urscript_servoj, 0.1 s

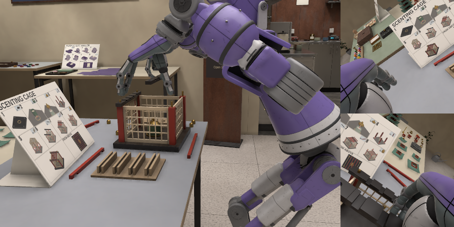R joints 121 49 -66 132 67 -103 78, 459 -130 274, 0 0 -100, 100 -6 0, 21, tips 15 29 124, 24 65 125, 6 65 125, -10 41 61. L joints -32 76 100 119 92 -90 15, 367 440 325, 0 0 -100, -100 0 0, 96, tips 15 12 123, 21 -106 124, 4 -106 125, -13 -107 122. Torso joints 363. Base. Camera 170 1255 481, 16 -95 -25, -99 -16 -2
servoj([2.1032, 0.8513, -1.1573, 2.2991, 1.1749, -1.7938, 1.3693]) # right
rq_move(198) # right
set_thumb([0.015, 0.029, 0.124]) # right
set_index([0.024, 0.065, 0.125]) # right
set_middle([0.006, 0.065, 0.125]) # right
set_ring([-0.010, 0.041, 0.061]) # right
servoj([-0.5514, 1.3327, 1.7507, 2.0717, 1.6131, -1.5642, 0.2664]) # left
rq_move(0) # left
set_thumb([0.015, 0.012, 0.123]) # left
set_index([0.021, -0.106, 0.124]) # left
set_middle([0.004, -0.106, 0.125]) # left
set_ring([-0.013, -0.107, 0.122]) # left
set_torso([0.363])
set_base([0.000, 0.000, 0.0000])

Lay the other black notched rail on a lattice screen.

servoj([2.1028, 0.8504, -1.1579, 2.2963, 1.1742, -1.7931, 1.3676]) # right
rq_move(238) # right
set_thumb([0.015, 0.032, 0.123]) # right
set_index([0.023, 0.064, 0.124]) # right
set_middle([0.006, 0.063, 0.125]) # right
servoj([-0.5521, 1.3346, 1.7493, 2.0702, 1.6121, -1.5628, 0.2665]) # left
set_base([-0.046, 0.012, 0.0002])
